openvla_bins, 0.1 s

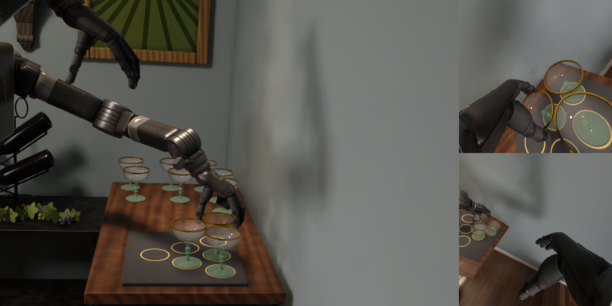R -242 -140 1085, -7 97 24, 100 5 6, 96, tips 15 -12 123, 21 106 124, 4 106 125, -13 107 122, -28 104 102. L -28 179 1500, -4 97 23, -97 -9 20, 88, tips 15 6 124, 24 -97 126, 6 -97 126, -10 -42 56, -22 -42 51. Camera 641, 6 -97 -24

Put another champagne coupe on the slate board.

128 128 128 128 128 128 255 128 128 128 128 128 128 128 128 128 128 128 128 128 128 128 129 121 132 129 126 130 255 128 129 128 128 126 127 128 125 128 129 130 130 128 129 130
